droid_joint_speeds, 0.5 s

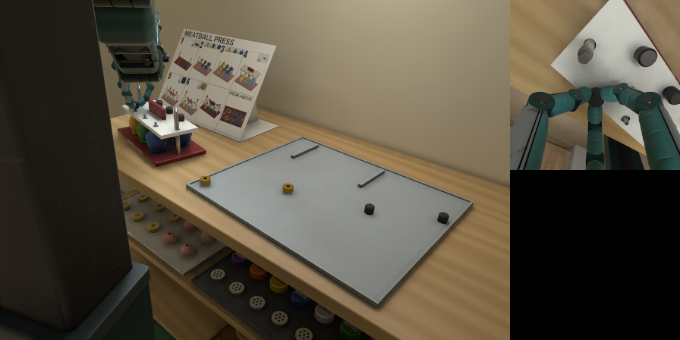R joints -31 54 53 27 -75 138, 578 360 112, 0 2 -100, -29 -96 -2, 13, tips 0 -14 151, 14 8 151, -12 7 152. Torso joints 701. Base. Camera -317 -308 468, 84 28 -47, 33 -94 3

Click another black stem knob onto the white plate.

[0.00, -0.01, -0.03, 0.00, 0.03, -0.02, 0.88, 0.000, 0.000, 0.000, 0.000, 0.000, 0.000, 0.000, 0.000, 0.000, 0.000, 0.000, 0.000, 0.000]
